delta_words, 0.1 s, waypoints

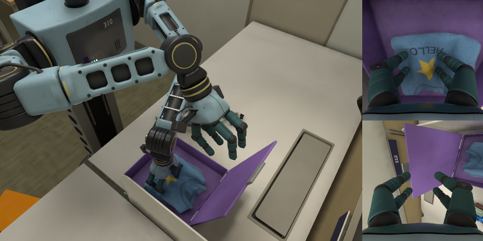R 94 466 316, 44 82 -37, -64 58 51, 45, tips 19 -31 131, 19 31 131, -19 30 131, -19 -30 131. L -54 783 399, 0 100 0, 63 0 78, 55, tips 18 36 131, 19 -36 131, -19 -36 131, -19 36 131. Base. Camera 1563, 0 77 64, 100 0 0

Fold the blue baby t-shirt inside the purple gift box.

R right 0 open 1t500500500i500500500m500500500r500500500 L right 2 down 2 away 3 tipnear 1 close 55t500475494i500538487m500538487r500463487 B500500501
